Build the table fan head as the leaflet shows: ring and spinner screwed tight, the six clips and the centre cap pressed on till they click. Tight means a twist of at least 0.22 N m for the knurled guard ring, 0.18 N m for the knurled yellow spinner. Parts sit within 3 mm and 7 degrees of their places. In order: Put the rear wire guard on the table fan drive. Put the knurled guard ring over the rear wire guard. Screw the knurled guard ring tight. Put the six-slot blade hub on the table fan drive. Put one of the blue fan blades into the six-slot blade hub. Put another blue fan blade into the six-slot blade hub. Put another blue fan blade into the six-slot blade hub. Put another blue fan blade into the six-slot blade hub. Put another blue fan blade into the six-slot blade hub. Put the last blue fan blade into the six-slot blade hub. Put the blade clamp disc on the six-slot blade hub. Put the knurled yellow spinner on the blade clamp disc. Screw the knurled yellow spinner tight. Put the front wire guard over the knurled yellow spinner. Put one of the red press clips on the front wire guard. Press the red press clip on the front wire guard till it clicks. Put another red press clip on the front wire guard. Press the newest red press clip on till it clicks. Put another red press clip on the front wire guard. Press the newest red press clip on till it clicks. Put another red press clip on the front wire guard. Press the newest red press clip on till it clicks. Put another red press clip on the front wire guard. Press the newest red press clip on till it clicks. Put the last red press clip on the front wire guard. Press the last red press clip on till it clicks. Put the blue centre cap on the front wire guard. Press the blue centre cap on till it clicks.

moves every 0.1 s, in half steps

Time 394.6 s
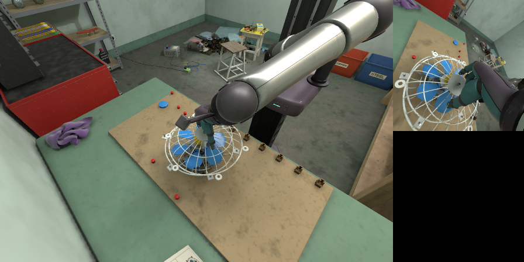C548 R502607344501600500463501593057t515498625i515594627m506544563r490542556l478541551e590534363

R467510541500500502500
R482504526
R490500514
hold
hold
hold
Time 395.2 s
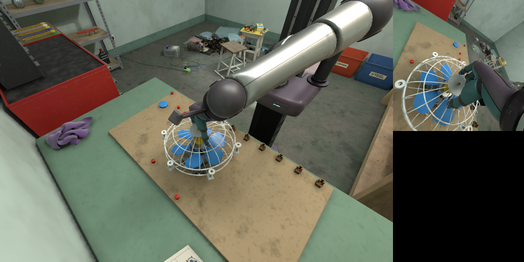C548 R499608348500600500463500593057t515498625i515594627m506544563r490542556l478541551e588534363

hold
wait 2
R500504502498502504500
R502508500496502506500
R502512500
R502512500498502504500
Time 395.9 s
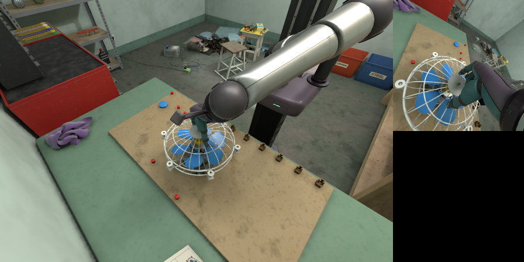C548 R499609347498600498463501593057t515498625i515594627m506544563r490542556l478541551e589534363

R500512502
R500510502
R500506504
hold
hold
R500498502
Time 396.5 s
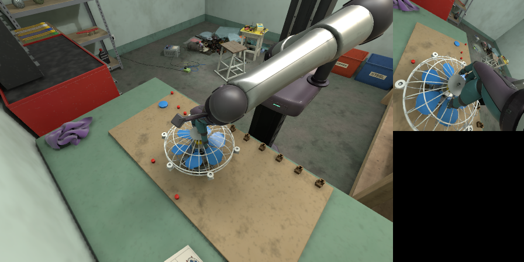C548 R499611347497600498464501593057t515498625i515594627m506544563r490542556l478541551e589535362

hold
hold
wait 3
R500504504
R500508504
R500512504
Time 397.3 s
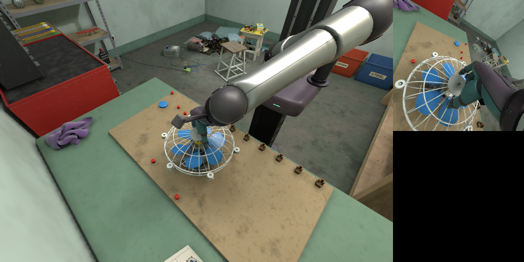C548 R499612347497600498464501593057t515498625i515594627m506544563r490542556l478541551e589535362

R500510502
R500508502
hold
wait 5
Rt510486497i500508498m500501499r500501499l500501500
Rt513477493i501514496
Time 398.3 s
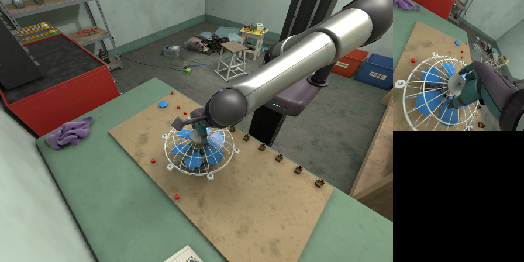C548 R499614347497600498464501593059t516496625i515595627m506545563r490542556l478541551e589536361

Rt513474489i501514495
Rt515477487i500514495
Rt514486491i498511495
Rt507494495i497511495
Rt493505504i497511494
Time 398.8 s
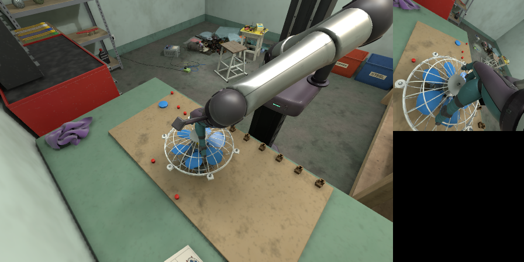C548 R498614347497600498464501593096t533467612i515614620m506545562r490543556l478542551e589536361

Rt488510507i498508495
Rt490511507i500506497
Rt487513506i501500500
Rt483516506i502497502
Rt482519506i501495503
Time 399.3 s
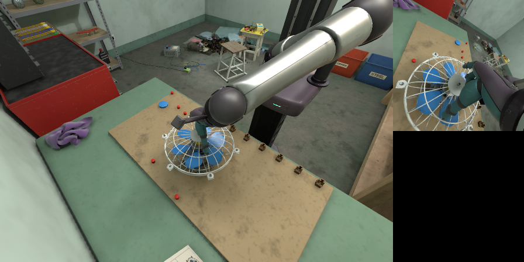C548 R499613347497600497464502593087t515480620i514619617m506545562r490543556l478542551e588535362

Rt491515504i501495503
Rt500502501i501499501
R502492506t508495498
R502482506t508490496
R500470504t508486494
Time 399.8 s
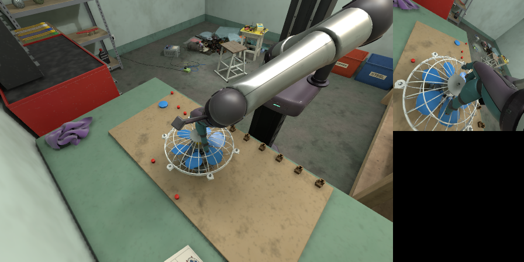C548 R499613347497600498464501593081t517484621i516616619m506545562r490543556l478542551e589535362

R500462502t506485493
R500462502t503491496i502504498
R500468502t499499500i505506497
R500478504t497503502i505506497
Rt497504502i504504498
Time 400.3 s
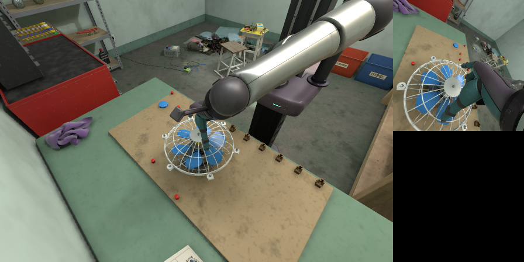C548 R499606347497600498464501593094t521474617i520620617m506545562r490543556l478542551e589533364

hold
R500498502
Ri501500500
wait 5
Rm500499501
Rt499503502i501496503m500496511r500500501
Rt498507503i501490506m499506540r500498502l501499501
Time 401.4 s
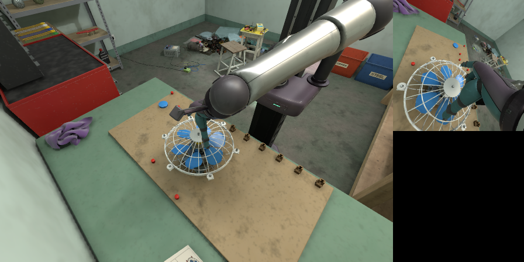C548 R499606347497600498464501593093t519476618i523622616m506545563r490543556l478542551e589533364

Rt497510504i501487506m499540558r500498506l500500503
Rt497508503i500488505m500556548r500500506l500499503
Rm501553521r500499504l501498506
Rt499503501i500496502m501528503r500500502l501499503
Rm501513499r500500502l500500503
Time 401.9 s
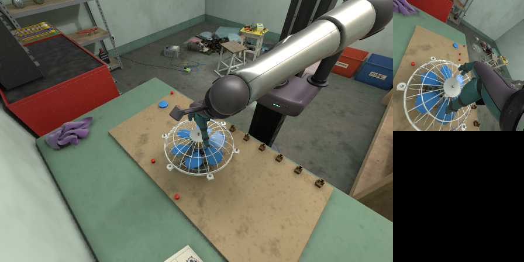C548 R499606347497600498464501593096t515487623i524606624m506601626r490541562l479540557e589533364

Ri500500501r500500502l500500502
R498494512500498500500t500511501i500486501m500488500r500499503l500499503
R494486530500496500500t500516501i500488501m500487500l501499502
R485478562500492500500t500514501i500489500m500488500
R476476596500484500500t500512500i500490499m500488500
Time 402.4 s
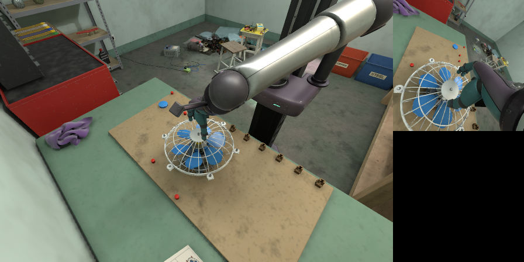C548 R498604351497600498462501593075t515502624i524592626m506593625r490540566l479539560e589531366

R468480626500476500500t500513500i500489500m500488500
R466488643502470498500t500513500i500489500m500488500e505444564
R464498653502466498500t500511500i500488500m500488500e499444568
R462508655502462498500t500509500i500488500m500488500
R464530649502458500500t500509500i500489500m500490500
